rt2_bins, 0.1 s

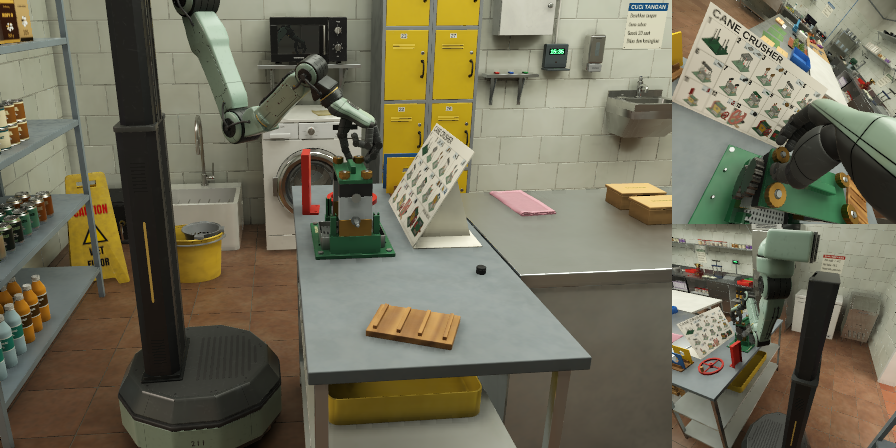R 516 -364 1081, 0 0 -100, 97 -24 0, 31, tips 20 31 148, 30 82 150, 8 81 150, -13 49 79. Base. Camera 238 -1971 1460, 13 93 -33, 99 -13 0

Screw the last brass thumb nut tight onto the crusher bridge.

0 128 128 128 128 128 128 205 128 129 128 128 127 128 128 127 128 128 128 128 128 128 128
